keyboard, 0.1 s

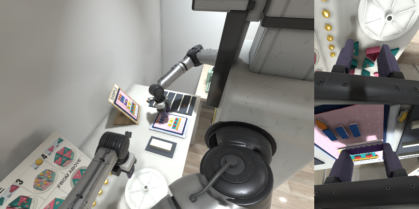R 35 707 708, 35 93 -12, 34 0 94, 55. L -147 579 270, 0 100 0, 94 0 -34, 44. Base. Camera 763, -2 67 74, 100 4 0

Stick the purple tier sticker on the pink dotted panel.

R> d1 f2 s8 x10
